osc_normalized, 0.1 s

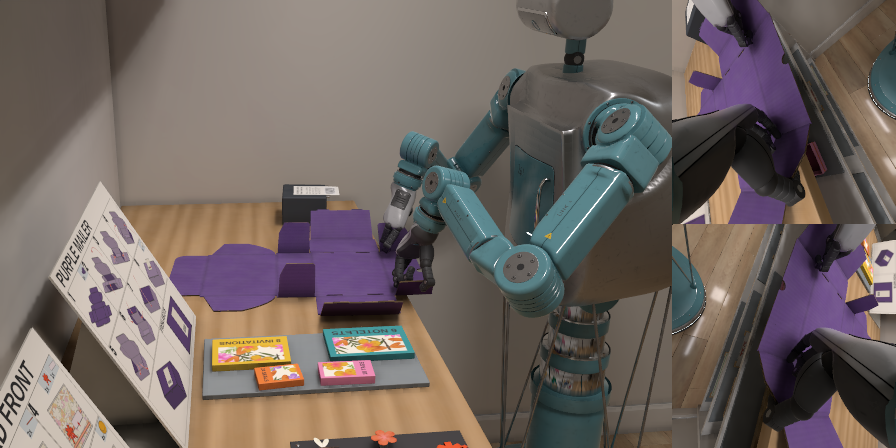R 370 -211 20, 5 -47 -88, 52 76 -38, 34, tips 15 13 109, 15 80 110, 6 44 74. L 395 79 20, 13 46 -88, -39 84 38, 33, tips 16 -14 109, 15 -80 109, 6 -44 74. Base. Camera 763 1418 627, -15 -93 -32, -99 15 2

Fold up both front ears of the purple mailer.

[0.008, 0.041, 0.034, 0.024, -0.026, -0.028, 0.31, 0.000, 0.000, 0.000, 0.000, 0.000, 0.000, 0.000, 0.000, 0.000, -0.002, -0.039, 0.034, -0.041, -0.019, 0.025, 0.32, 0.000, 0.000, 0.000, 0.000, 0.000, 0.000, 0.000, 0.000, 0.000, 0.000, 0.000, 0.000]
